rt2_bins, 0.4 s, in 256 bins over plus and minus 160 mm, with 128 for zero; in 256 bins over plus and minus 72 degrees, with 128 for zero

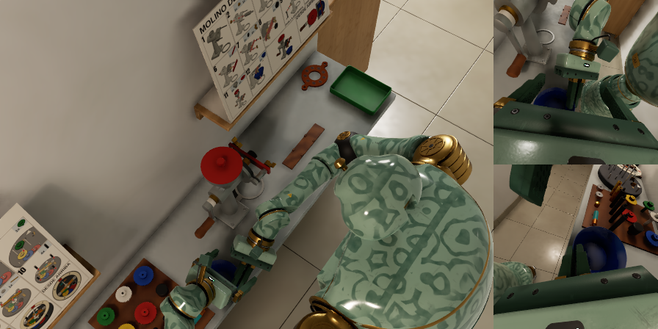R 362 189 835, -3 81 -59, 84 34 43, 5. L 371 181 931, 0 -78 -62, -100 0 1, 110. Base. Camera -7 464 2315, 33 -34 -88, -79 -61 -7

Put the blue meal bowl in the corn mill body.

0 127 104 147 128 128 129 254 128 128 128 128 128 128 0 128 128 128
